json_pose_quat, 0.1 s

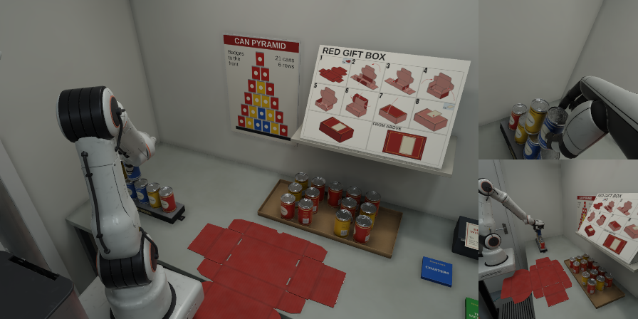R 504 375 217, 12 42 -90, 83 45 32, 30, tips 22 32 176, 22 102 177, 9 64 89, -14 61 79, -31 59 72. Base. Camera -332 -517 1011, 72 38 -58, 42 -90 -6
{"arm": {"position": [0.504, 0.375, 0.217], "rotation": [0.049, -0.479, -0.849, -0.217], "gripper": 0.030, "thumb": [0.022, 0.032, 0.176], "index": [0.022, 0.102, 0.177], "middle": [0.009, 0.064, 0.089], "ring": [-0.014, 0.061, 0.079], "little": [-0.031, 0.059, 0.072]}, "base": [0.000, 0.000, 0.000]}

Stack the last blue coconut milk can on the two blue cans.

{"arm": {"position": [0.504, 0.376, 0.216], "rotation": [0.051, -0.479, -0.849, -0.216], "gripper": 0.015, "thumb": [0.026, 0.064, 0.167], "index": [0.026, 0.072, 0.170], "ring": [-0.015, 0.061, 0.080], "little": [-0.030, 0.059, 0.072]}}
